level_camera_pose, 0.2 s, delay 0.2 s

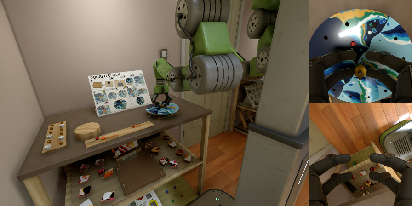R 508 286 1004, 0 100 0, 1 0 -100, 30, tips 18 -23 131, 18 23 131, -18 23 131, -18 -23 131. L 26 328 845, -2 100 7, 97 0 23, 13, tips 18 15 130, 18 -14 130, -18 -18 132, -18 18 132. Base. Camera 1211, -2 34 94, 100 5 0
R627572501500600500501500400030t500500500i500500500m500500500r500500500 L507582461498600507597500523013t500500500i500500500m500500500r500500500 B500500500

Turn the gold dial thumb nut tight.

L510582461504600506587500450015t500501500i500498501m500504498r500496498
